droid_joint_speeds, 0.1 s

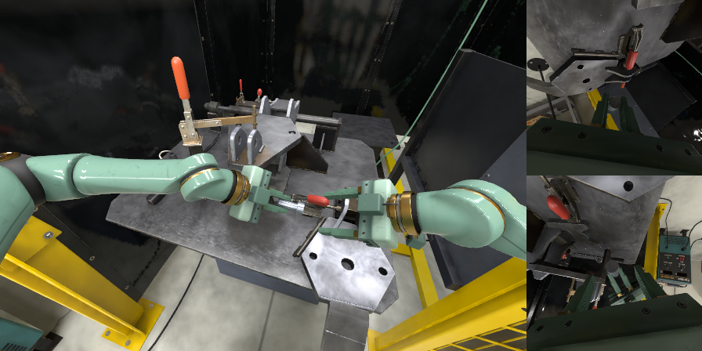R joints 86 49 -84 121 -108 42 139, 470 -28 224, 22 79 -57, -93 0 -36, 70. L joints 84 54 -86 127 -136 44 144, 488 73 199, 44 -67 -60, 78 -5 63, 19. Torso joints 271. Base. Head 17 41. Camera 175 25 563, 72 22 -66, 30 -95 0

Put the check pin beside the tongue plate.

[-0.01, -0.07, -0.01, -0.02, -0.08, 0.00, 0.08, 0.36, 0.00, 0.00, 0.00, 0.00, 0.00, 0.00, 0.00, 1.00, 0.000, 0.000, 0.000, 0.00, 0.00, 0.00]
